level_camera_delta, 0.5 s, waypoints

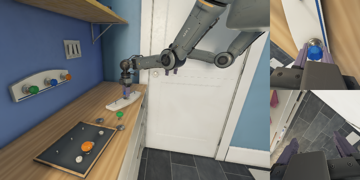R 313 247 1075, 0 100 0, 83 0 56, 94. L -58 350 849, 0 100 0, -51 0 86, 36. Base. Camera 405, 1 35 94, 100 -2 0

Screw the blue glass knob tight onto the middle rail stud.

R500500500 L501503498500624500491 B500500500
